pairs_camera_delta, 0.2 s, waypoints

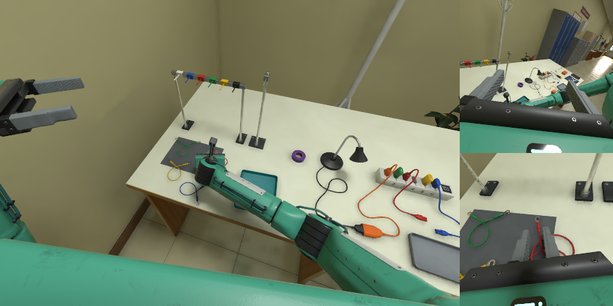R -74 2 874, 0 -30 95, 100 1 0, 23. L -277 -99 357, 92 -25 29, 39 62 -68, 110. Camera 725, 0 -63 -78

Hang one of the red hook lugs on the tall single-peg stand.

R: position x=+3 y=-11 z=+35 rotation rx=+0.1 ry=-0.2 rz=+0.0 grip=-3 | L: position x=+0 y=+0 z=+0 rotation rx=+0.1 ry=+0.0 rz=+0.0
